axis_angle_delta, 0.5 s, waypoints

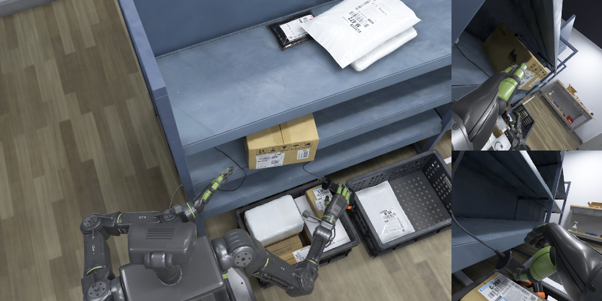R 238 -726 341, 69 -36 -62, 19 -74 64, 60, tips 15 9 125, 21 84 126, 4 85 125, -12 85 122, -27 83 111. L 224 -271 731, -48 -88 -4, -87 48 -11, 30, tips 56 -104 74, 27 -144 97, 4 -153 102, -18 -145 97, -40 -123 85. Camera -346 -106 2211, 45 -12 -89, -35 -94 -5

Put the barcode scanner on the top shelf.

right position: 4.8 -2.2 -5.1; thumb: 0.0 0.0 0.0; index: 0.0 0.0 0.0; middle: 0.0 0.0 0.0; ring: 0.0 0.0 0.0; little: -0.1 0.3 -0.2
left position: 0.0 0.0 0.0; gripper: 2.9; thumb: 0.0 0.0 0.0; index: 0.0 0.1 0.1; middle: 0.0 0.1 0.1; ring: 0.0 0.1 0.1; little: 0.0 0.0 0.0
